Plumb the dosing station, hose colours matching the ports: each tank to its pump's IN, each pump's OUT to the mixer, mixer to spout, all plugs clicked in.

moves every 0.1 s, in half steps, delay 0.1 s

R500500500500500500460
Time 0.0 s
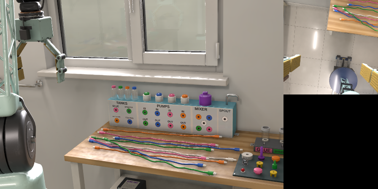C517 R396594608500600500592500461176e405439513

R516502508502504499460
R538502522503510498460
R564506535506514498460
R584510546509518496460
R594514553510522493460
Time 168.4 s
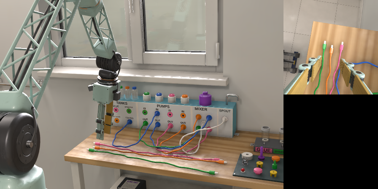C517 R446671658484599506538500592060e442496580

hold
R492516503500500500462
R486532505
R479548508
R477552509
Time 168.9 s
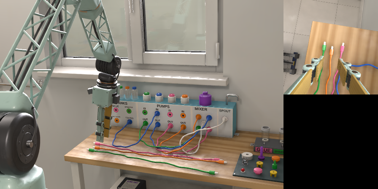C517 R445676659484598506538500593039e442498582

R477552509
R481544508
R486528505
R491520501
hold
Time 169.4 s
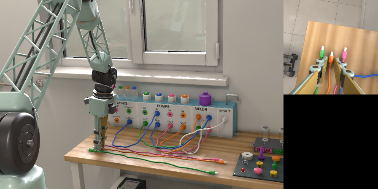C517 R439687661484599506538500593022e439507588

R500502500
hold
hold
R500500500500500500478
hold
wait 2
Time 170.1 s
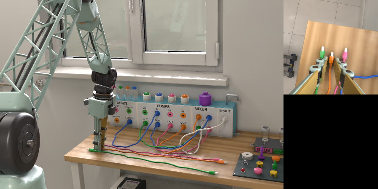C517 R439688660484598507538500593018e439508589

hold
hold
hold
hold
R501486502
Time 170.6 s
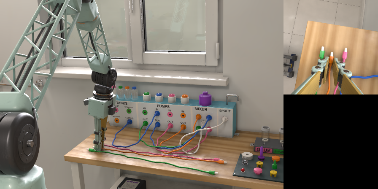C517 R439688661484598507538500593013e439508589

R501462504500502500500
R501432509500508500500
R504412517499516498500
R506408525497524500500
R507416534498530501500
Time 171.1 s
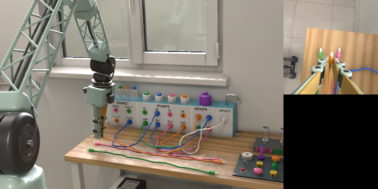C517 R440672663485599509546499589013e438499583

R509430537498534501500
R509442540500534500500
R509456540500534500500
R507466541502536499500
R508472543502536499500
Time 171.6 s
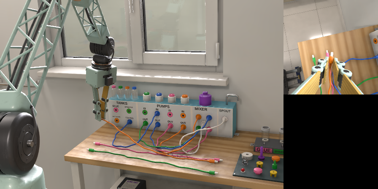C517 R443655674488599512572501569013e436492578

R508478543502536499500
R508486543503536500500
R507492544503536500500
R508496543502536499500
R508502543502536499500
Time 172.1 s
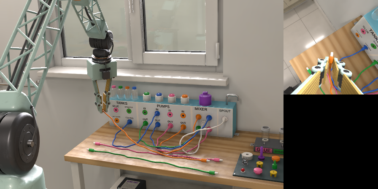C517 R445650686493599515592501540013e434494581

R510508545503534498500
R508516546503534498500
R507522544502536499500
R507528544502536499500
R507536544504536499500
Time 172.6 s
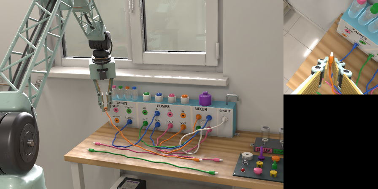C517 R447654698498599516600500507013e433503587

R507544544504534499500
R508552546503534498500
R510562549503536498500
R510570549503534498500
R513574550503528498500
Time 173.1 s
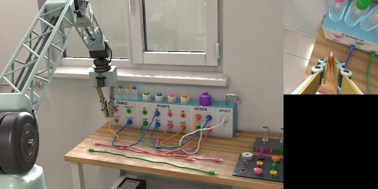C517 R449668711504599515596500473013e432521597

R512566545504520499500
R513550535504512499500
R508526519
R503512508
hold
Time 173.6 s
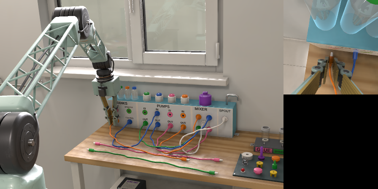C517 R452681720507599515592500460013e432541604

hold
hold
R502498506500502500500
R506498513
R510500517
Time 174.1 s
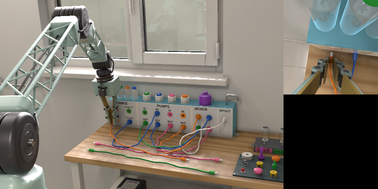C517 R452681721507598516591500460013e432541604

R509502520
R508502521502500499500
R510500525
R511498526506500498500
R514498530
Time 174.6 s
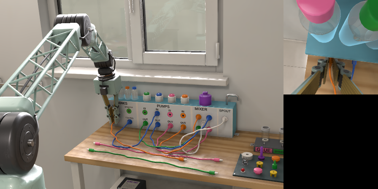C517 R454681724507599513591499459013e433548606

R514496530
hold
R508496521
R508496519
R502498506
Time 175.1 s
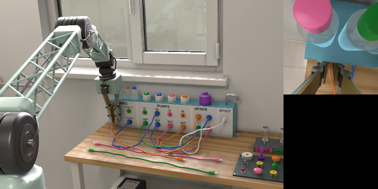C517 R455681725507599514591500460013e433550607

R497502492506500498500
R496502491
hold
hold
hold
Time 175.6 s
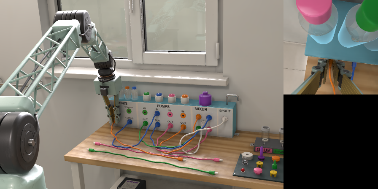C517 R455681725508598517592500460013e433544605

R500502493498500501510
R499500491
R497498492
hold
R500498500
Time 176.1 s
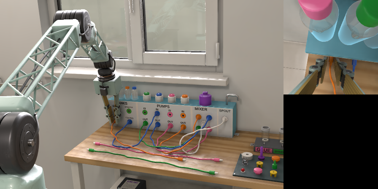C517 R454680724507598517592500460023e433544605

R500494497
R499474491499504498500
R498452480500508500500
R505432462498516501500
R516424450498526501500
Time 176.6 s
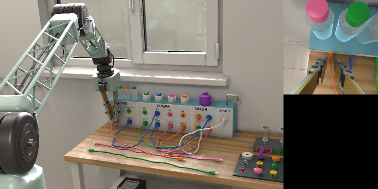C517 R454673721508598517590500456023e432538603

R526434443497532500500
R533450440497536500537
R540462435496538501500
R545468432496536501500
R550474425496536501500
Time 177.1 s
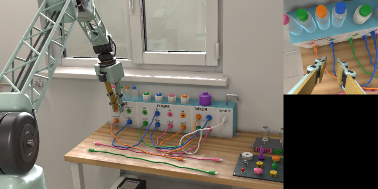C517 R462658704512598514571501430036e434515594

R554480420496536501500
R558484415496536501500
R559490414496536501500
R561494413494536499500
R561496413494534499500
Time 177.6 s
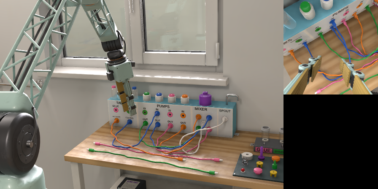C517 R477653682515598510544502410060e441500583

R563498412497534500500
R563500412497534500500
R561504413496534501500
R560508416494534499500
R562512417494536499500
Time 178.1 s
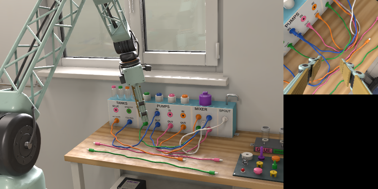C517 R494654658517598504513502401060e451490573

R558514420496536501500
R556520424497536500500
R552522431497536500500
R547526438497536500500
R544532444497536500500
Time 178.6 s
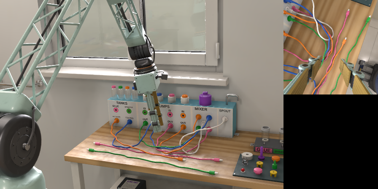C517 R509658637517599498478501402060e462487567

R540540450497534500500
R537546459497530500500
R531542471497520500500
R522534482499510498500
R510518493499504498500
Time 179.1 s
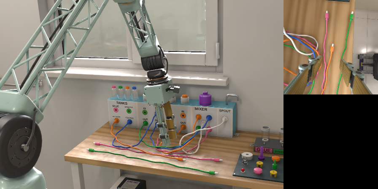C517 R519669626514599492454500411060e472493567

R503504498
hold
hold
R506514498500500500462
R513532494
